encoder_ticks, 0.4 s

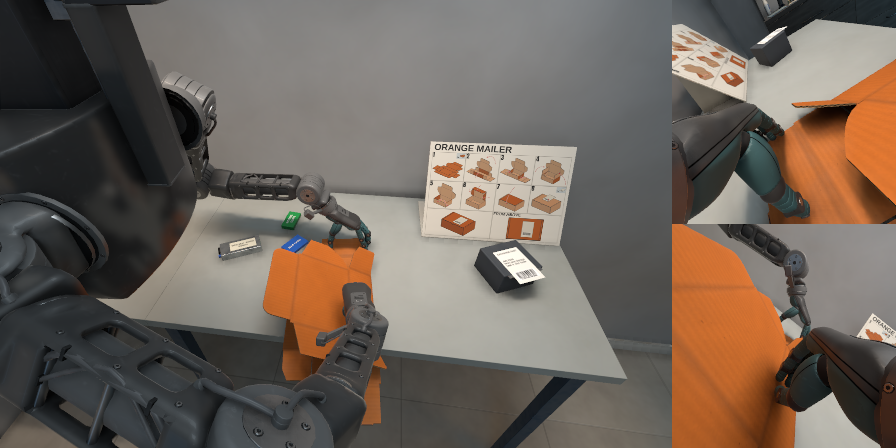R joints 83 26 -126 96 -8 15 73, 403 46 906, -2 31 -95, -9 95 31, 6, tips 15 38 122, 21 60 126, 4 59 125, -12 60 122. L joints -28 23 6 123 23 -55 9, 385 309 866, 2 -10 -99, -100 0 -2, 96, tips 16 8 123, 21 -102 126, 4 -104 126, -13 -104 122. Torso joints 464. Base. Camera 412 -437 1607, -6 75 -66, 100 6 -2
2988,2348,613,3140,1955,2223,2884,6,15,38,122,21,60,126,4,59,125,-12,60,122,1724,2305,2116,3442,2310,1418,2153,96,16,8,123,21,-102,126,4,-104,126,-13,-104,122,464,0,0,2048

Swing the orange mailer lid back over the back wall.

2932,2372,657,3103,1951,2273,2842,43,9,1,125,21,60,126,4,60,125,-12,60,122,1723,2304,2111,3439,2310,1415,2152,94,14,6,124,21,-104,125,4,-105,126,-13,-104,122,462,0,0,2048
